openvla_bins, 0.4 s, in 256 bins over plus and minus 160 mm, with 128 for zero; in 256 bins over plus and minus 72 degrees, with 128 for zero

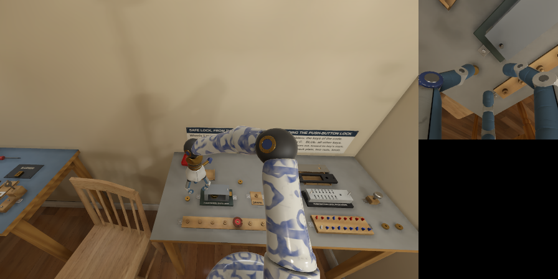R -59 226 811, 1 77 64, 27 61 -74, 47, tips 0 -30 147, 28 16 147, -28 16 147. Base. Camera 806, 0 -77 -64

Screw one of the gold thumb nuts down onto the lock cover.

94 142 137 128 113 116 62 128 133 127 123 125 126 133 125 126 128 128 128
